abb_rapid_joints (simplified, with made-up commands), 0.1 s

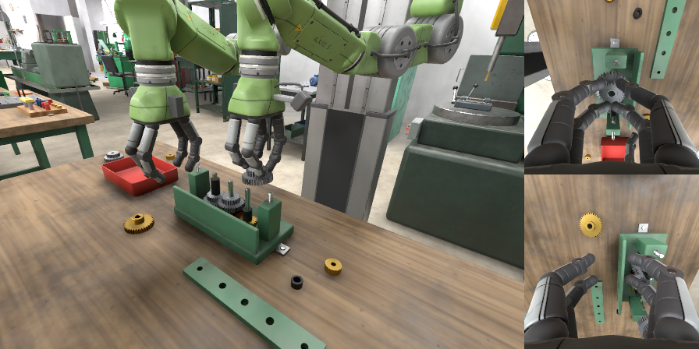R joints -12 16 45 47 128 138 -41, 586 -89 973, 0 0 -100, -100 -1 0, 46, tips 19 -31 147, 18 31 146, -18 30 146, -18 -30 146. L joints -19 -10 78 41 127 139 -35, 500 50 991, 1 0 -100, 100 -2 1, 12, tips 20 13 146, 18 -16 146, -18 -7 144, -18 7 143. Torso joints 789. Base. Camera 832 311 1176, -72 -54 -44, -61 79 3
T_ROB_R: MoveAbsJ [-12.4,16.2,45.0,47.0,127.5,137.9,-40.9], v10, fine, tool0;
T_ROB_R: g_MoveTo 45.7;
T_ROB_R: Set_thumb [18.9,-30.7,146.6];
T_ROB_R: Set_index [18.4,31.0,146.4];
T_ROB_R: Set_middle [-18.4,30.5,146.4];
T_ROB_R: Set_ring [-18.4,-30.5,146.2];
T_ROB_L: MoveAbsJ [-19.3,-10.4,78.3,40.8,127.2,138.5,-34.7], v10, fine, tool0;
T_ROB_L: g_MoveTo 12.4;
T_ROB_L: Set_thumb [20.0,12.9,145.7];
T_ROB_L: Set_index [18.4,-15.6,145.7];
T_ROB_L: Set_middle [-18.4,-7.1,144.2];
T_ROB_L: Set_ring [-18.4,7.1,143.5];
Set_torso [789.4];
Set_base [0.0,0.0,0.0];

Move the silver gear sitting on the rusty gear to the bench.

T_ROB_R: MoveAbsJ [-17.7,8.8,50.9,51.2,123.6,143.3,-39.1], v400, fine, tool0;
T_ROB_R: g_MoveTo 45.8;
T_ROB_R: Set_thumb [18.9,-30.1,146.5];
T_ROB_R: Set_index [18.4,30.4,146.3];
T_ROB_R: Set_middle [-18.4,30.4,146.4];
T_ROB_R: Set_ring [-18.4,-30.2,146.2];
T_ROB_L: MoveAbsJ [-14.9,-22.6,86.4,45.7,125.3,140.9,-40.8], v500, fine, tool0;
T_ROB_L: g_MoveTo 0.0;
T_ROB_L: Set_thumb [18.2,-3.7,137.9];
T_ROB_L: Set_index [18.4,8.7,133.9];
T_ROB_L: Set_middle [-17.9,7.3,136.8];
T_ROB_L: Set_ring [-18.4,-6.2,136.6];
